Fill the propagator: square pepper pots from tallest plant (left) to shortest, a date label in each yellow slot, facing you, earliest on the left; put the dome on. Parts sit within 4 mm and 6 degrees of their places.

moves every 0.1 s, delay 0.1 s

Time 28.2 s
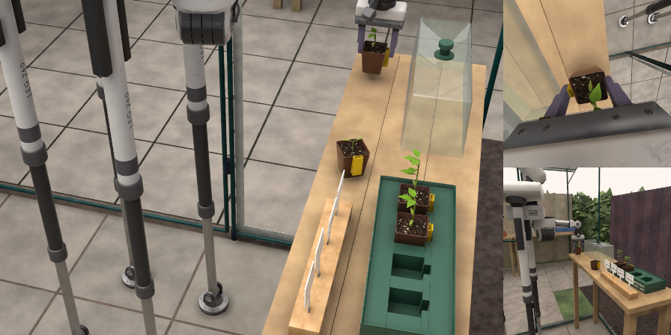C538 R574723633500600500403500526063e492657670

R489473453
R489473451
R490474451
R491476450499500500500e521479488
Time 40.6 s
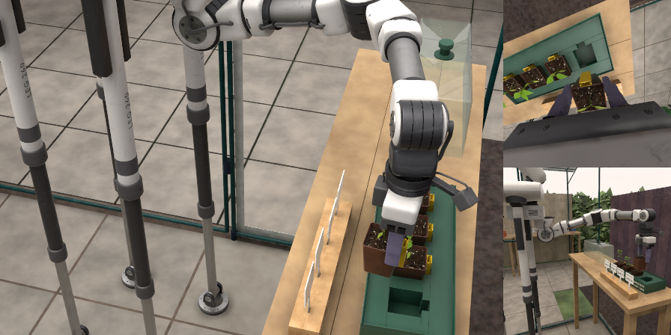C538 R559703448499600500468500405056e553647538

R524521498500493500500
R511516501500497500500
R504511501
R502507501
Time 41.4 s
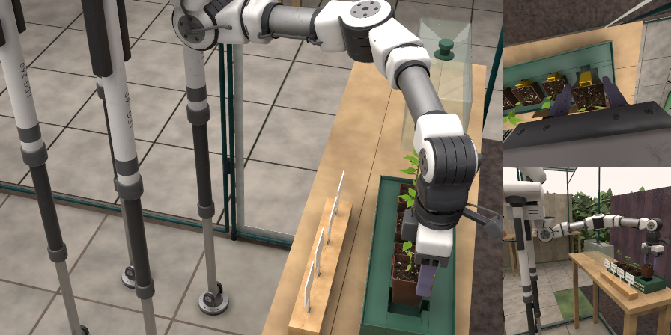C538 R569714446500600500479500402056e553654535

hold
R500504501501500500500
R500508501
R500510500
R500510500
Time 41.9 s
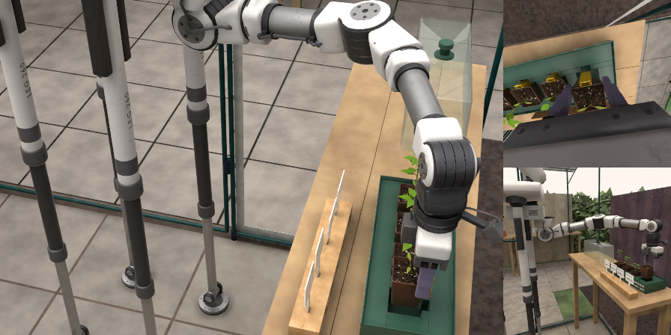C538 R569716446500600501479501402056e553655534

R500513500
R500515500
R500513500
R501509500
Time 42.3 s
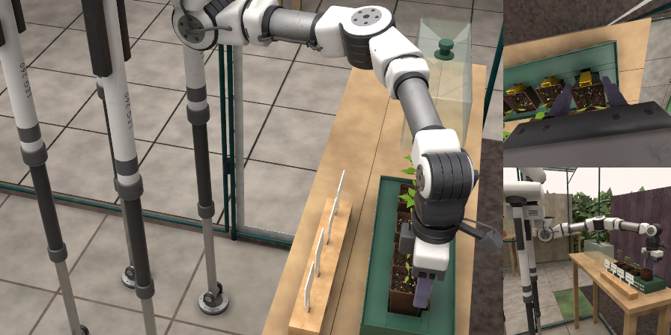C538 R569722446500600501479501402056e553657534

hold
hold
hold
hold
R500504500
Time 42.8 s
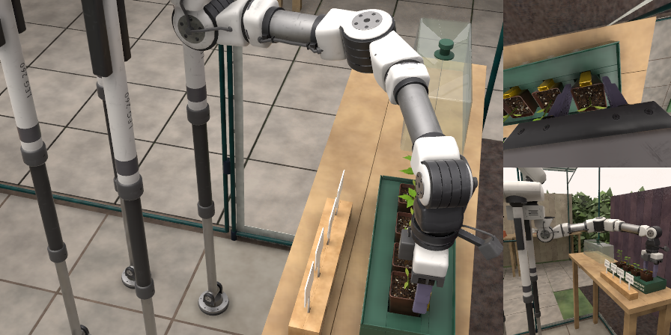C538 R569724446500600501479501402056e553658534

R500508500
R500508500
R499506500500500500510
hold
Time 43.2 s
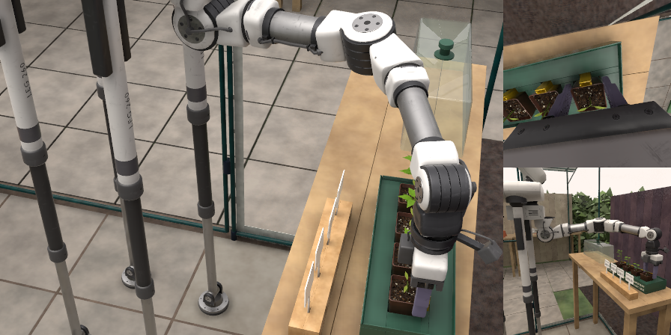C538 R569727446500600501479501402056e553660534

hold
hold
hold
hold
R500487500
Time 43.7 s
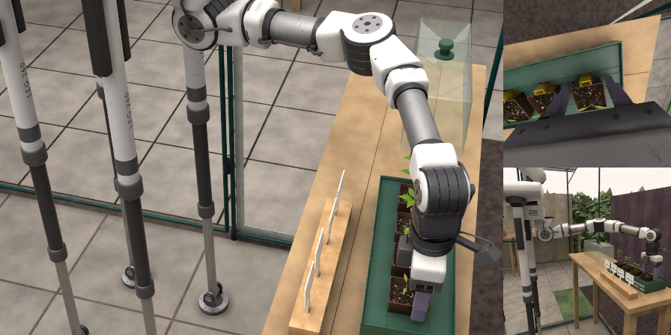C538 R569727446500600501479501402066e554660534

R500473500500503500500
R497461500500513500500
R493458501500523500500
R481463505500529500500
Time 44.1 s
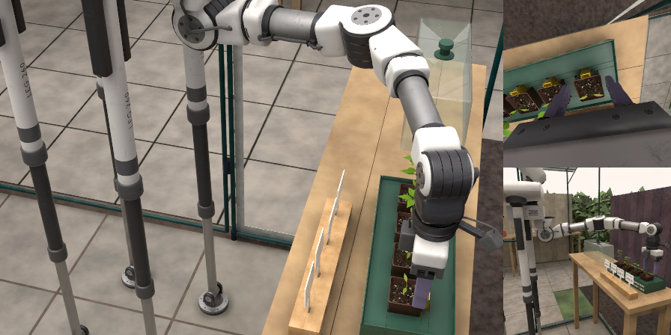C538 R569717446500600501471501404066e553655534

R470471509500530500500
R461477511500531500500
R458480512500531500462
R457482512501531500500
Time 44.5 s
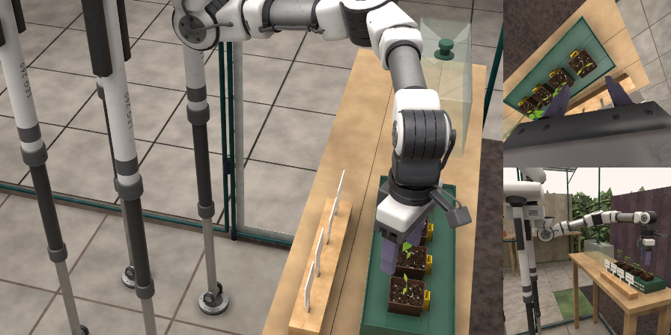C538 R557704449501600500433500426066e554647539

R457482512501531500500
R457483512500531501500
R459484512500530501500
R464490510501530501500
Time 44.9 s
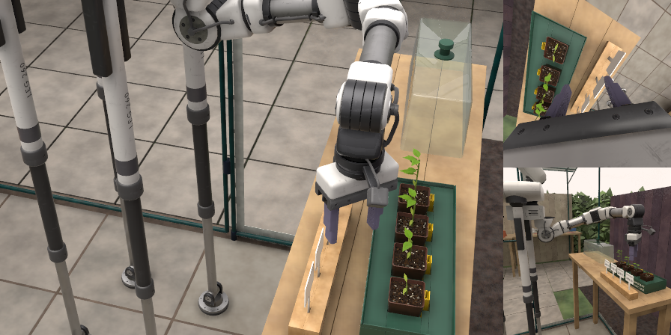C538 R538696454501600500407501464055e554642543

R470497507501530501500
R477502505500527501500
R483504505500522500500
R489503503500515500500
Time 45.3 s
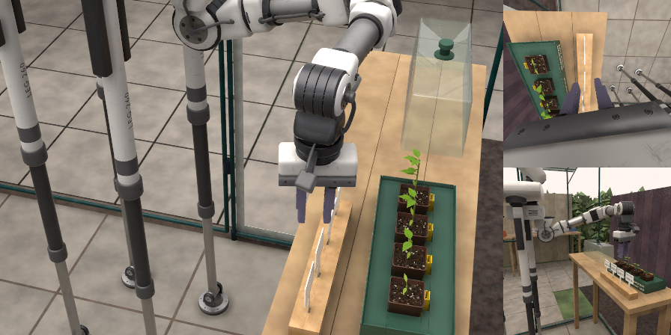C538 R525694457500600500400500507028e554642543

R493502502500510500500
R496501501500506500500
R498501501500503500500
hold
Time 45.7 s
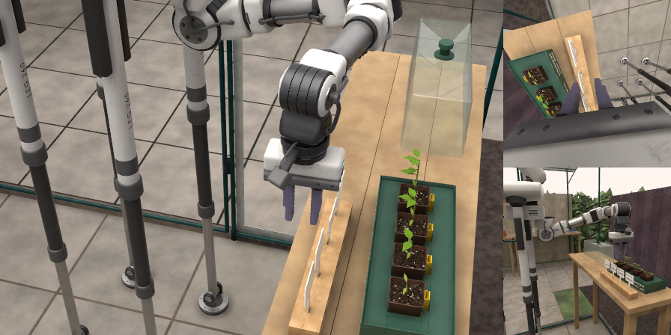C538 R521695459500600500403501524028e554643542

R500500500501501500500
R500500500
hold
hold
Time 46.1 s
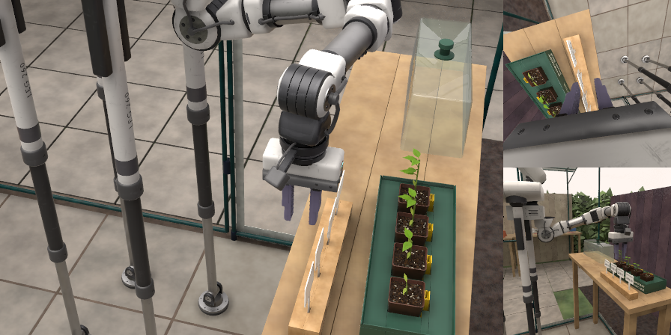C538 R521695459500600500404500526028e554643542

R507509504
R514517507
R517521509
R516519509
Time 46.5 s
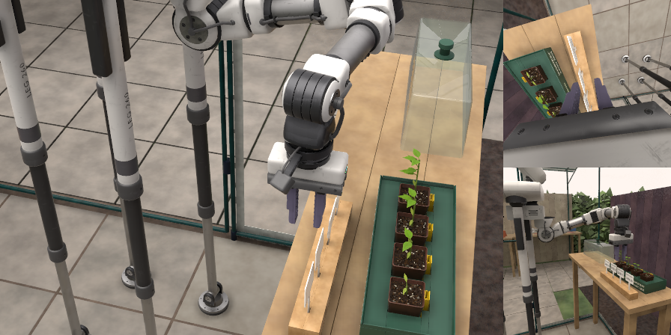C538 R524698460500600500403500526028e555645544

R512515507
R508510505
R505506502
R503503501
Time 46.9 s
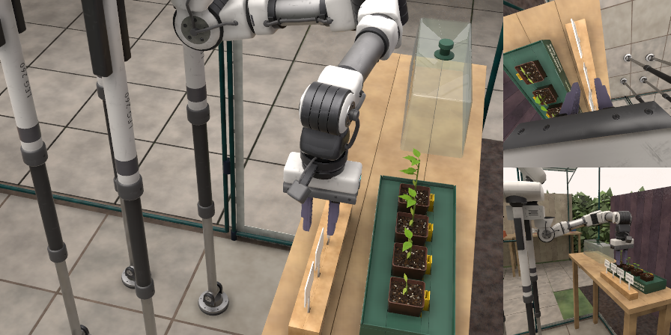C538 R529705463500600500403500526028e558648548

R502502501
hold
hold
hold
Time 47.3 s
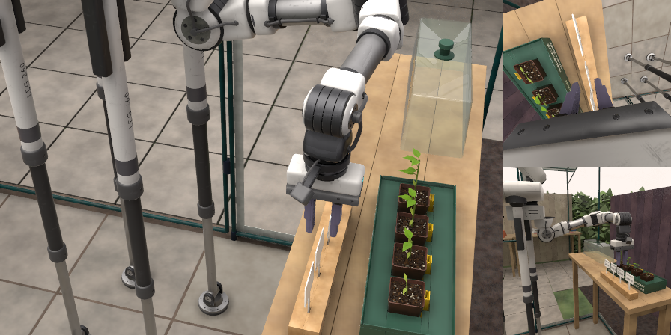C538 R530706464500600500404500526028e559649549

R500510501
R501520502
R501524502
R501522501499500500472
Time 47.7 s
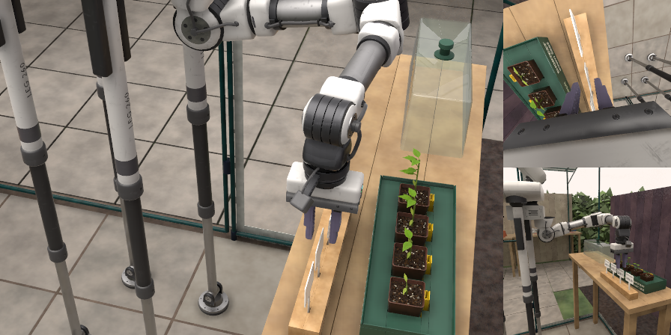C538 R530712464500600500403500526028e559651549

R500516500
R500509500
R500503500
hold
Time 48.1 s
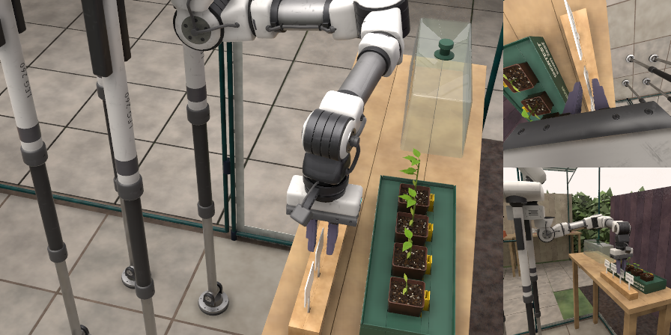C538 R530717465500600500404500526012e560654550

R500500500
hold
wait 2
R500487500e500498501
R500473500
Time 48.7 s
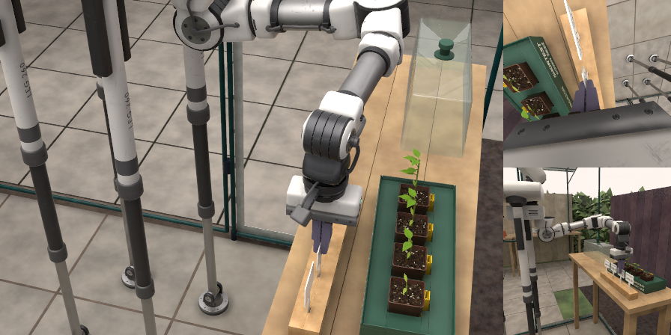C538 R530718465500600500404500526001e560654550

R503462502
R508457505
R520458511
R531463516501499501500
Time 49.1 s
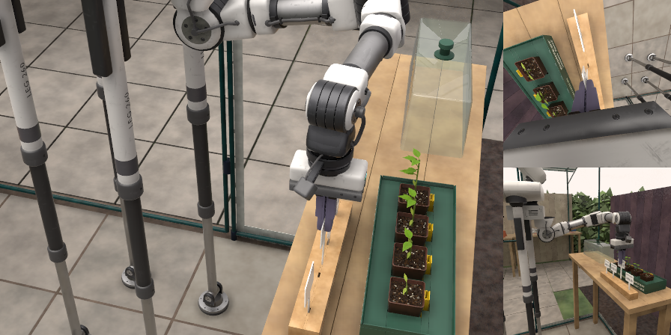C538 R532703465500600499404501526001e560648551

R538469520
R542473521500499500500
R544475522500499499500
R544478523
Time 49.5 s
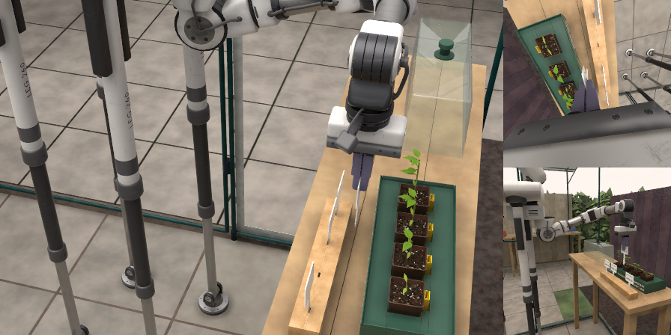C538 R547688473500600499403500525001e561643562

R544481523500499500500
R544485525
R543494529500498500500
R541505532
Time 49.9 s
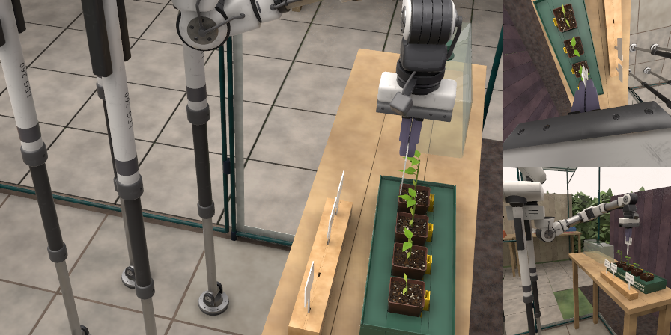C538 R566680484500600499403500524001e562641572

R535519533
R528529532500499499500
R519532527
R513530521501499500500
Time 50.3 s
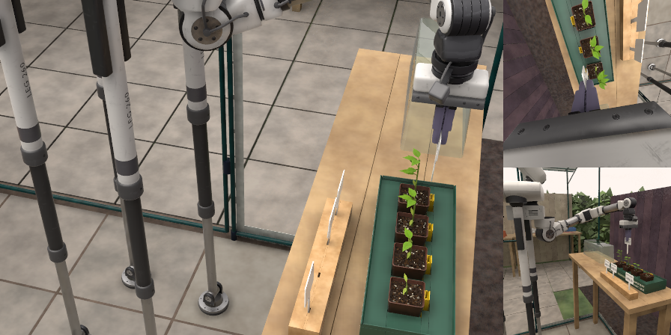C538 R581687498500600499402500522001e564645585

R506523512501499500500
R502516505
R500509502
R500506501
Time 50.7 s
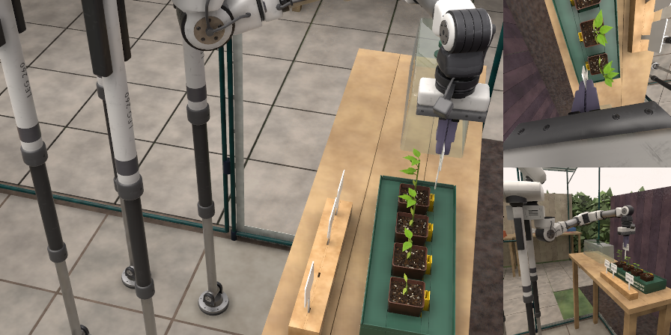C538 R585697504500600500402500521001e565650591

hold
R500502499
hold
hold
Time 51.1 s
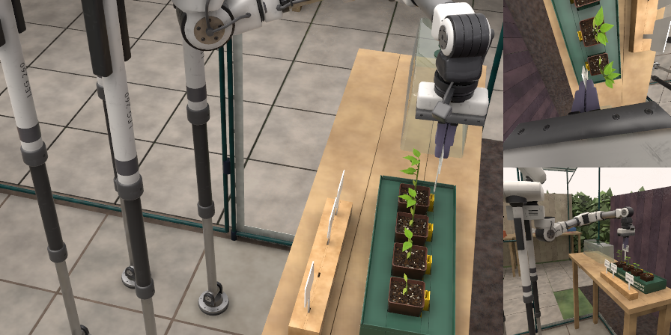C538 R585699504500600500402500521001e565651591

hold
R499501500
R497503500
R498506500
R499508499
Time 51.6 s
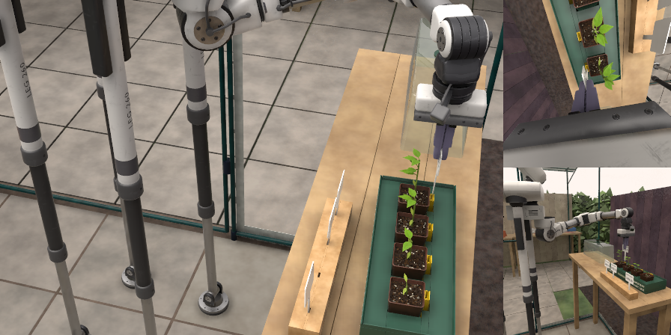C538 R584700504500600500402500521001e565651592

R500508500
R500506500
R500503500
hold
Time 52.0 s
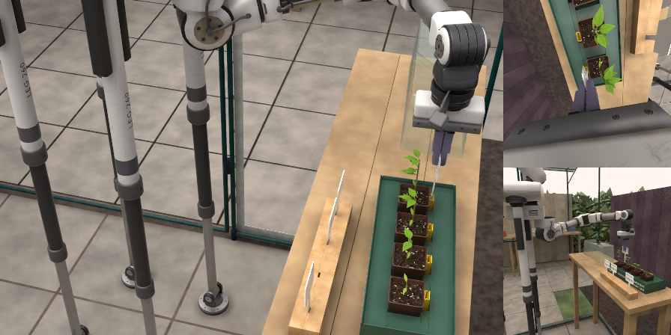C538 R584703504500600500402500521001e566653592

hold
R500507500
R500514500
R500517500
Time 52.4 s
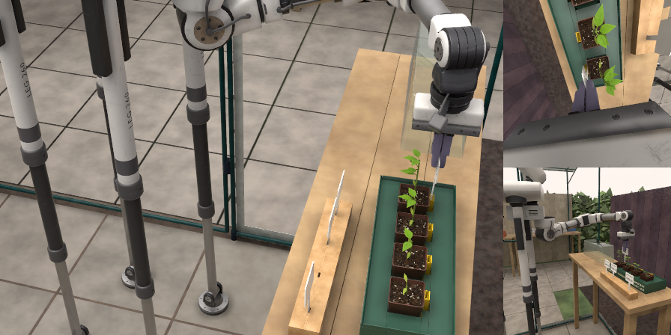C538 R584705504500600500402500521001e566653592

R500515500
R500511500
R500507500500501500513
hold
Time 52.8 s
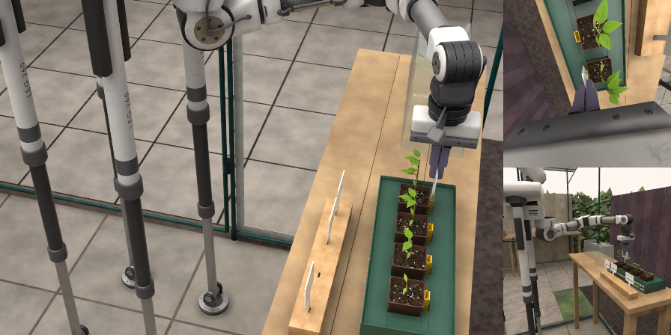C538 R584710504500600500402500521001e566656592

hold
hold
hold
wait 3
R500487500
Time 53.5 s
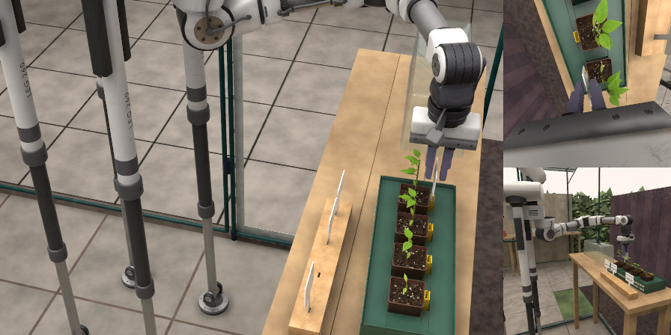C538 R584711504500600500402500522014e566657592

R500474499
R497467495
R492468491500501500500
R479477491
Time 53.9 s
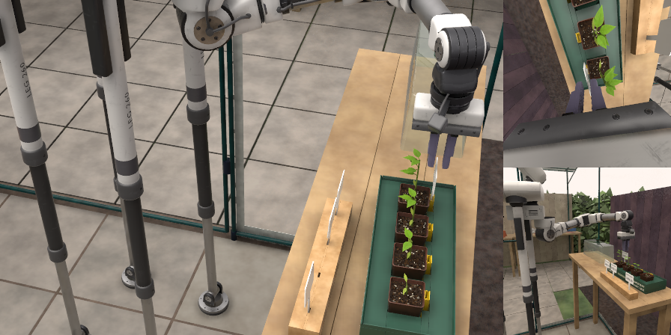C538 R583702503500600500402501522014e566652591

R465488495500501500500
R454495498500502500500e499497501
R449501500500502500514
R447508501
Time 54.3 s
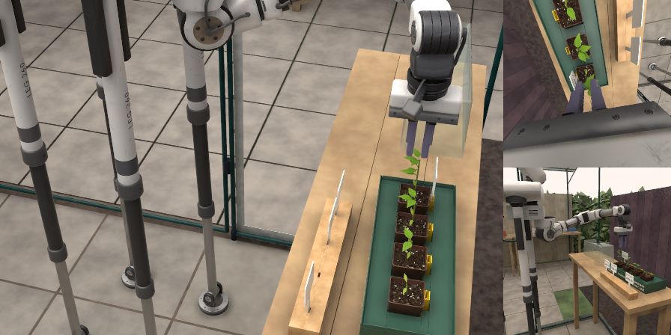C538 R570695500501600500403501524014e565648590

R449514503500501501500
R457518505
R467520506500501501500
R478516505
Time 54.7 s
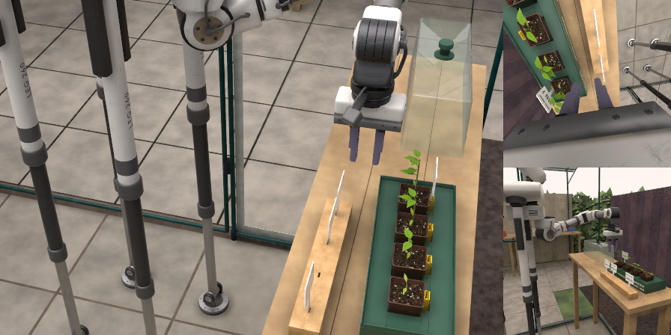C538 R549700501501600500403501525028e565649590

R486511504
R492507502
R496504501
R498502500
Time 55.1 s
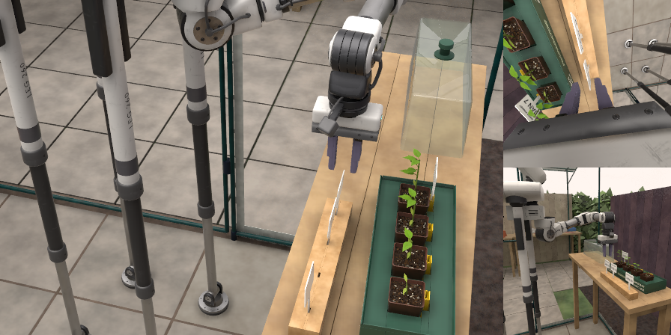C538 R541706503500600500403500526028e565650590

R499502500
R499501500
hold
hold
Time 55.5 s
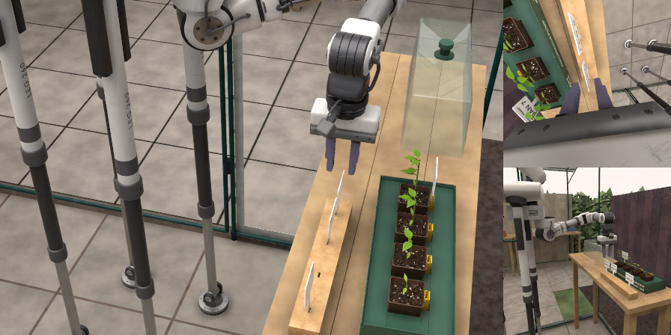C538 R541706503500600500403500526028e565651590

hold
R500510500500501500500
R499520500
R499524499
R500521499500500500472
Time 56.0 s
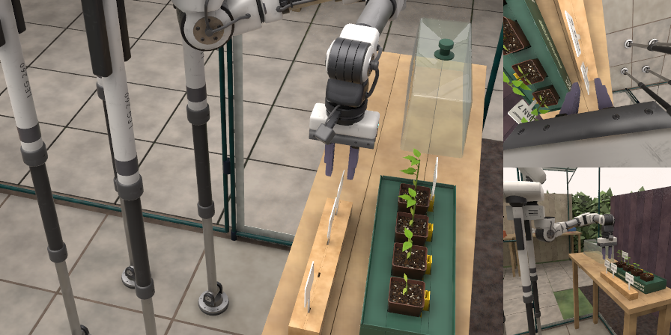C538 R540710503500600500404500527028e566652590

R500515500
R500509500
hold
hold
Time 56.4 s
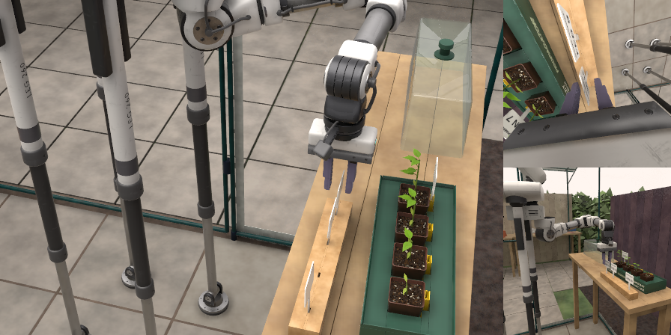C538 R540717503500600500404500527021e566656589

hold
hold
hold
hold
R500488501
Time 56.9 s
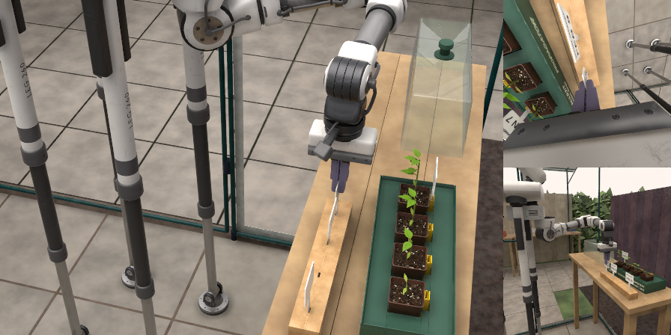C538 R540717503500600500404500527001e566656589

R500474500
R504461499
R509454496
R519454492500499500500
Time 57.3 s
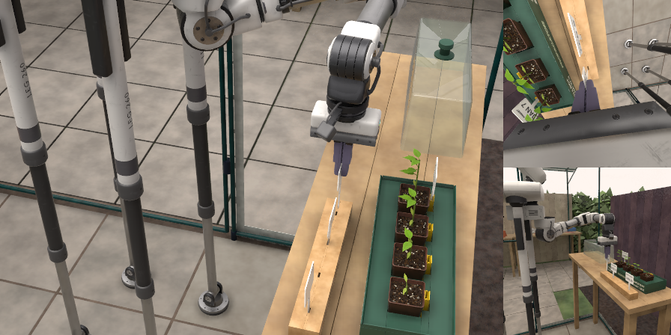C538 R542705503500600500404500527001e565651590

R527458489
R533463486500499500500
R536466484500499500500
R539470482
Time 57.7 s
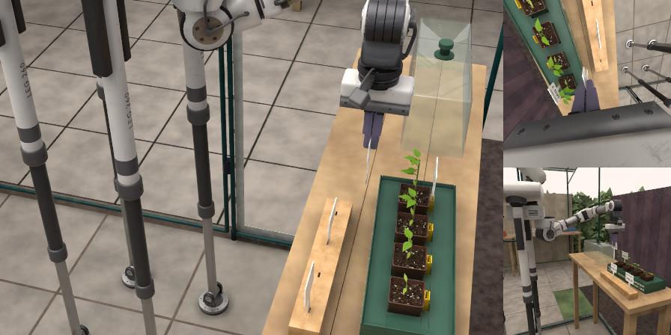C538 R554687497500600499403500526001e563643587

R540475481500499500500
R539486481500498500500
R537499482
R530518484500499499500
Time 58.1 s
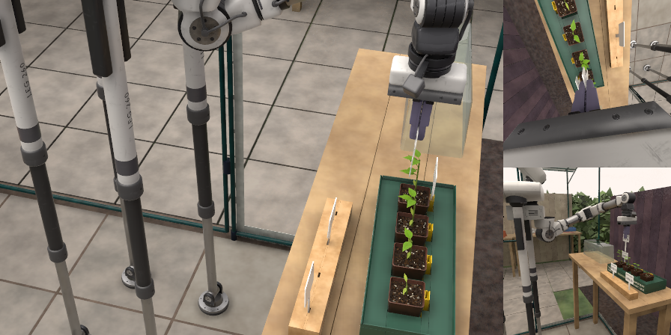C538 R571678490499600500403499524001e562640578

R521533487500498499500
R513538491
R508534495
R503525497
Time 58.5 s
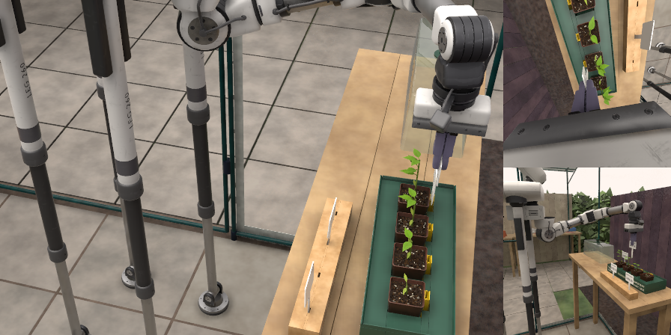C538 R579691485499600500402499522001e564646573

R501516499
R500509500500499500500
R500506500
hold
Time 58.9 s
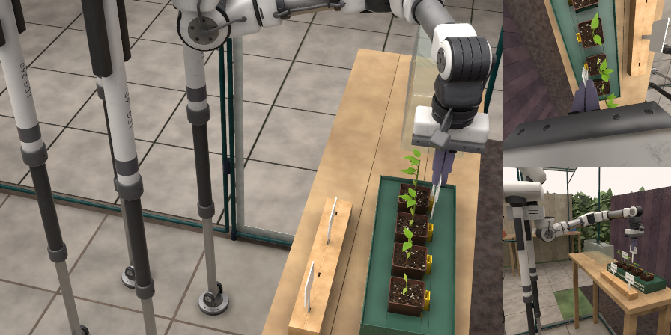C538 R580698484500600500402500521001e565650573

R500502500
hold
hold
hold
R500502499
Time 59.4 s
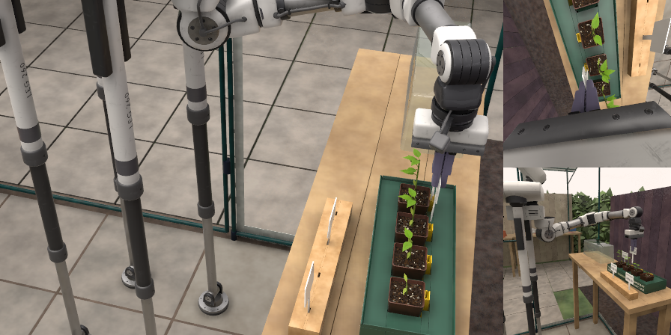C538 R580699484500600500402500521001e565650573

R501505499
R501508499
R500508500
R500507500
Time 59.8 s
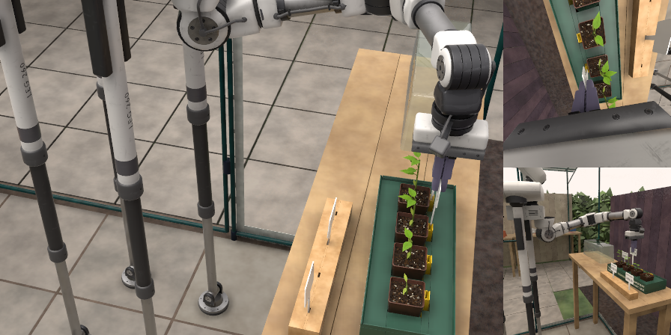C538 R580701484500600500402500521001e565651573

R500506500e502508500
Re501505501
hold
hold
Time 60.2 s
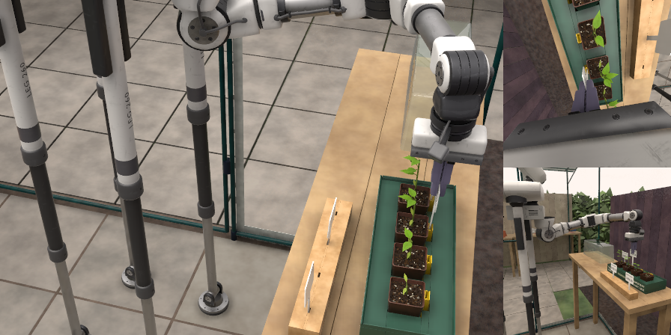C538 R580703484500600500402500521001e566653573

R500500500
R500501500
R500507500
R500514500
R501516500
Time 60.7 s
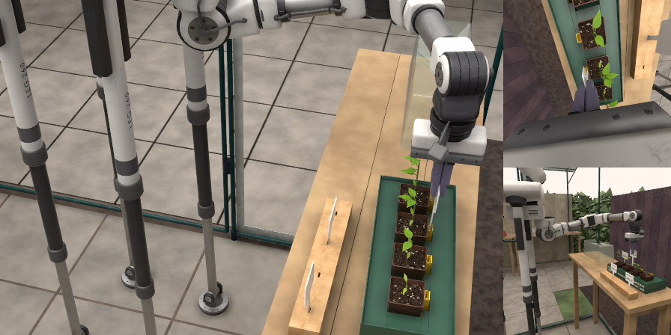C538 R580704484500600500402500521001e566654573

R500515500
R500511500
R500507500500500500513
hold
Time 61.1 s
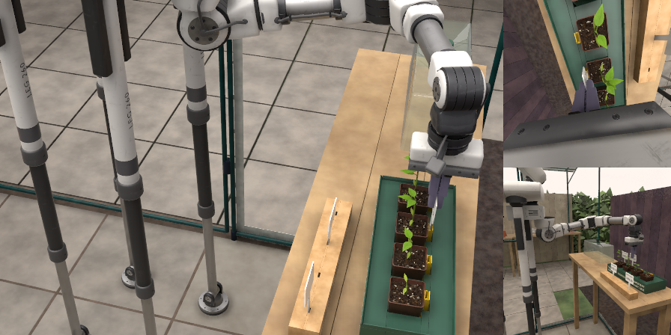C538 R580710484500600500402500521001e566657573

R500501500
hold
hold
hold
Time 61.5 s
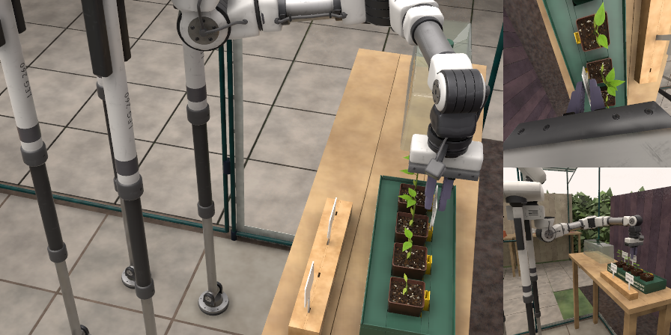C538 R580711484500600500402500521014e567657573

hold
hold
R499489500
R497478498
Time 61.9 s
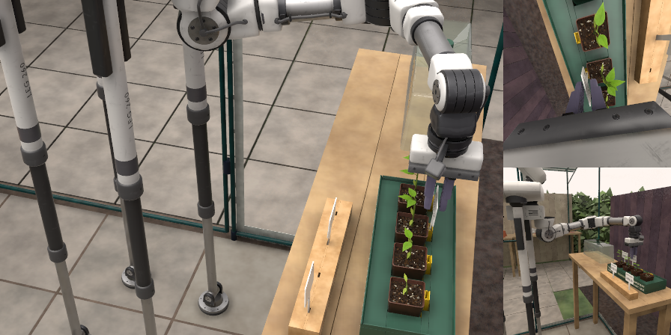C538 R580711484500600500402500521014e567657573

R489476492
R479482485500501500500
R468488476
R459492471500501500500
